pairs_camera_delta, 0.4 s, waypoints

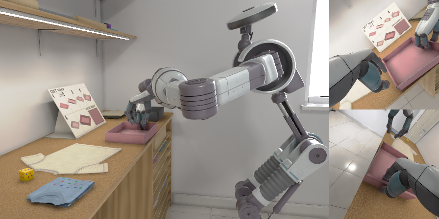R -121 99 1718, 2 98 21, -32 21 -92, 5, tips 21 45 153, 30 69 154, 5 72 154. L -129 56 1432, -9 97 21, 93 16 -33, 30, tips 21 -33 153, 30 -83 155, 6 -84 154. Base. Camera 428, 0 -98 -17

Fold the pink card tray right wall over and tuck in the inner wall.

R: position x=-26 y=+0 z=+6 rotation rx=+0.1 ry=+0.1 rz=+0.1 grip=-5 thumb thumb_x=+2 thumb_y=+14 thumb_z=-4 index index_x=+0 index_y=-7 index_z=-3 middle middle_x=+0 middle_y=-4 middle_z=-2 | L: position x=+0 y=+0 z=+0 grip=-1 thumb thumb_x=+0 thumb_y=+1 thumb_z=+0 index index_x=+0 index_y=+0 index_z=+0 middle middle_x=+0 middle_y=+1 middle_z=+0
